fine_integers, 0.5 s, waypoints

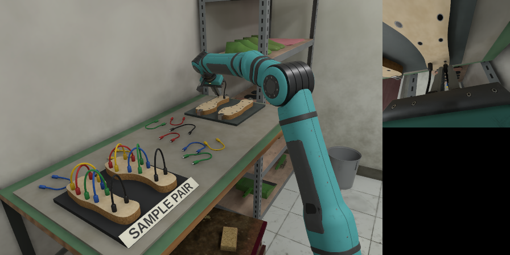R 786 -546 70, 3 -60 -80, 100 6 -1, 10. Camera 47 670 490, 56 -73 -39, -81 -58 -6
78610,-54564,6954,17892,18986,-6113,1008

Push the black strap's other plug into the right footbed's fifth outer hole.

78684,-54888,4803,18039,19157,-5871,6
